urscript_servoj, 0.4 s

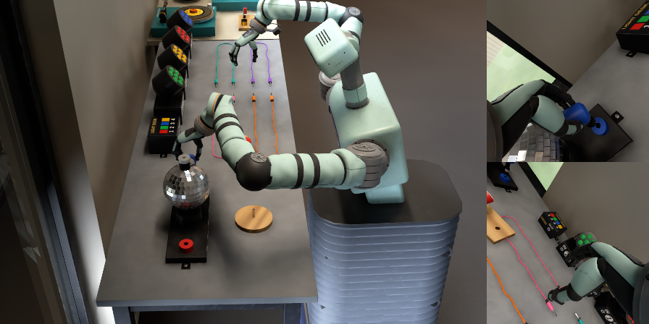R joints 97 134 -71 115 141 -72 10, 404 -460 217, 0 0 -100, 96 26 0, 56, tips 13 5 105, 20 74 105, 5 74 105. L joints 109 48 -71 102 97 -101 109, 580 38 149, 1 -2 -100, -100 2 -1, 29, tips 13 -16 105, 21 -56 105, 5 -59 105. Torso joints 141. Base. Camera 433 1496 1149, -1 -82 -57, -100 2 -1
servoj([1.6989, 2.3324, -1.2411, 2.0047, 2.4614, -1.2624, 0.1825]) # right
rq_move(77) # right
set_thumb([0.013, 0.005, 0.105]) # right
set_index([0.020, 0.074, 0.105]) # right
set_middle([0.005, 0.074, 0.105]) # right
servoj([1.9085, 0.8461, -1.2468, 1.7836, 1.6941, -1.7641, 1.9094]) # left
rq_move(165) # left
set_thumb([0.013, -0.016, 0.105]) # left
set_index([0.021, -0.056, 0.105]) # left
set_middle([0.005, -0.059, 0.105]) # left
set_torso([0.141])
set_base([0.000, 0.000, 0.0000])

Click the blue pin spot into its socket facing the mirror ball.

rq_move(75) # right
set_thumb([0.012, 0.004, 0.104]) # right
set_index([0.020, 0.074, 0.106]) # right
servoj([1.8652, 0.8421, -1.2679, 1.8008, 1.6266, -1.7403, 1.9370]) # left
rq_move(212) # left
set_thumb([0.015, -0.041, 0.097]) # left
set_index([0.019, -0.044, 0.101]) # left
set_middle([0.005, -0.046, 0.101]) # left
set_base([0.000, 0.000, -0.0001])
